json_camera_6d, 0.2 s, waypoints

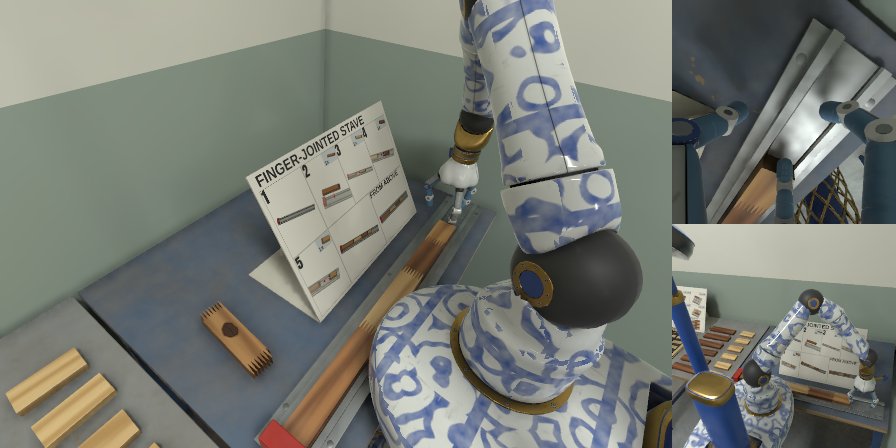R 286 -38 859, -5 75 66, 81 41 -41, 75, tips 0 -47 147, 40 23 147, -38 23 146. Base. Camera 556, 5 -75 -66
{"arm": {"position": [0.286, -0.038, 0.859], "rotation": [0.580, -0.514, 0.632, 0.813, 0.410, -0.413], "gripper": 0.075, "thumb": [0.000, -0.047, 0.147], "index": [0.040, 0.023, 0.147], "middle": [-0.038, 0.023, 0.146]}, "base": [0.000, 0.000, 0.000]}

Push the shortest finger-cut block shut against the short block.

{"arm": {"position": [0.283, -0.034, 0.855], "rotation": [0.580, -0.512, 0.633, 0.813, 0.409, -0.414], "gripper": 0.076, "thumb": [0.000, -0.047, 0.147], "index": [0.039, 0.023, 0.147], "middle": [-0.039, 0.023, 0.146]}, "base": [0.000, 0.000, 0.000]}
